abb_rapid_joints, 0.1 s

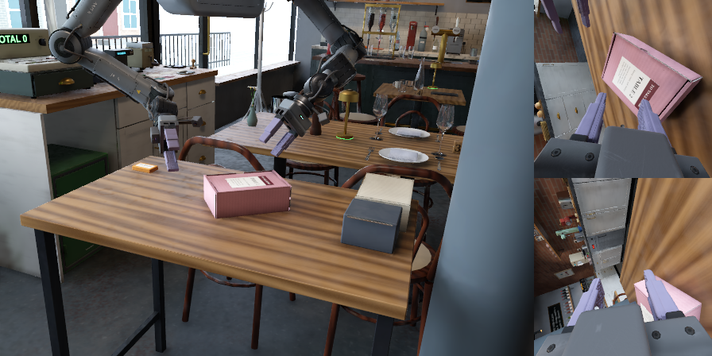R joints -39 30 -42 112 67 -5 111, 257 -291 954, 87 -33 -38, -35 14 -93, 60. L joints 38 27 -68 93 -52 -9 -58, 378 -65 983, -8 -71 -70, 9 69 -72, 48. Torso joints 612. Camera 1241 -824 1305, -71 62 -34, 64 76 5
T_ROB_R: MoveAbsJ [-39.5,29.7,-42.0,111.9,66.9,-5.1,111.4], vmax, fine, tool0;
T_ROB_R: g_MoveTo 59.9;
T_ROB_L: MoveAbsJ [37.9,26.8,-67.8,93.5,-52.3,-9.4,-57.8], vmax, fine, tool0;
T_ROB_L: g_MoveTo 47.9;
Set_torso [611.7];

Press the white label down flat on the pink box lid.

T_ROB_R: MoveAbsJ [-39.5,29.7,-42.0,111.9,67.0,-5.1,111.4], vmax, fine, tool0;
T_ROB_L: MoveAbsJ [38.6,31.1,-66.1,95.5,-54.5,-6.1,-57.4], vmax, fine, tool0;
T_ROB_L: g_MoveTo 59.1;
